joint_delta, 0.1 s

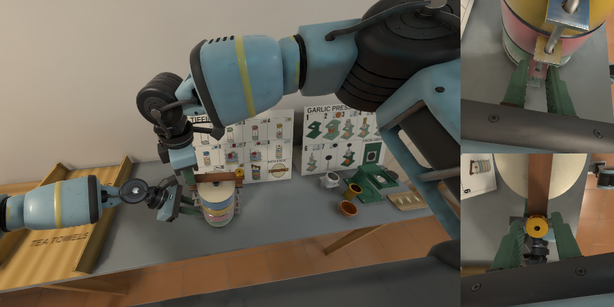R joints 138 0 -108 88 -64 74 156, 437 66 243, 0 0 -100, -97 -25 0, 34. L joints 100 45 -109 104 -58 28 -65, 438 75 50, -3 -76 -65, -100 4 0, 22. Torso joints 436. Base. Head -7 45. Camera 178 -10 570, 70 -9 -71, -13 -99 0

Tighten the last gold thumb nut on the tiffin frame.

R495502506500493506453500 L500500499501499498502478 B500500500
